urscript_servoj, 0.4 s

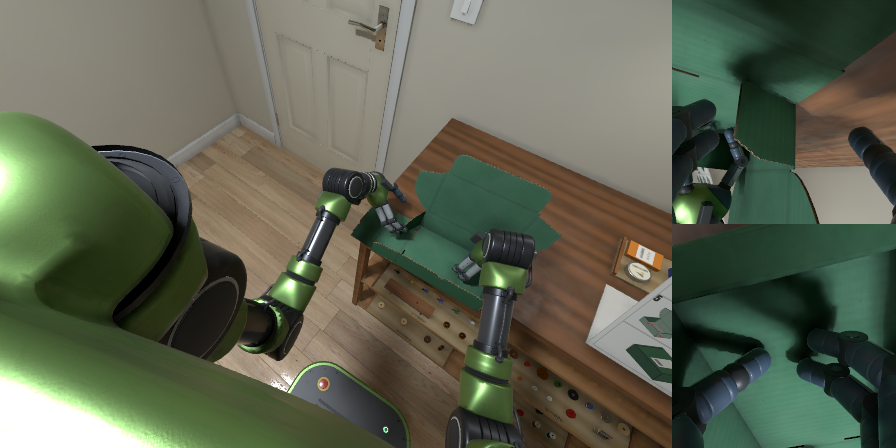R joints -17 10 103 -9 -76 -151, 562 -67 819, -1 17 -98, -99 17 4, 21, tips 0 -18 143, 12 24 144, -12 16 145. L joints 7 5 107 25 -61 -150, 594 144 859, 23 -66 -71, 93 35 -3, 94, tips 0 56 145, 12 -55 147, -12 -55 147. Torso joints 558. Base. Head 33 57. Camera 88 38 1550, 46 29 -84, 54 -84 0
servoj([-0.2946, 0.1813, 1.8022, -0.1624, -1.3223, -2.6298]) # right
rq_move(213) # right
set_thumb([0.000, -0.018, 0.143]) # right
set_index([0.012, 0.024, 0.144]) # right
set_middle([-0.012, 0.016, 0.145]) # right
servoj([0.1151, 0.0812, 1.8647, 0.4326, -1.0704, -2.6171]) # left
rq_move(66) # left
set_thumb([0.000, 0.056, 0.145]) # left
set_index([0.012, -0.055, 0.147]) # left
set_middle([-0.012, -0.055, 0.147]) # left
set_torso([0.558])
set_base([0.000, 0.000, 0.0000])
set_head([0.5698, 0.9973])

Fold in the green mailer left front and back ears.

servoj([-0.2934, 0.1698, 1.7762, -0.1559, -1.2938, -2.6229]) # right
rq_move(207) # right
set_thumb([0.000, -0.020, 0.145]) # right
set_index([0.012, 0.022, 0.146]) # right
set_middle([-0.012, 0.020, 0.146]) # right
servoj([0.1769, 0.0190, 2.0200, 0.2406, -1.2271, -2.6830]) # left
rq_move(134) # left
set_thumb([0.000, 0.032, 0.145]) # left
set_index([0.012, -0.036, 0.147]) # left
set_middle([-0.012, -0.036, 0.147]) # left
set_torso([0.557])
